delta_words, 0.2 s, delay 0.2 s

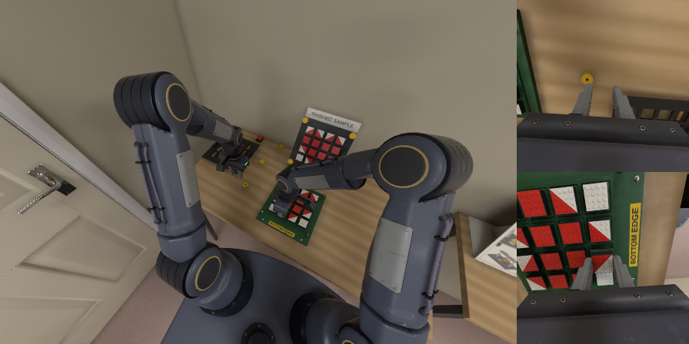R 99 673 313, 1 100 0, -50 0 -87, 31. L -94 639 467, 1 100 0, -87 1 49, 31. Base. Camera 1546, 0 80 60, 100 0 0

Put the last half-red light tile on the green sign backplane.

R right 1 down 8 tipaway 0 close 3 L left 4 tipaway 0 B500500500
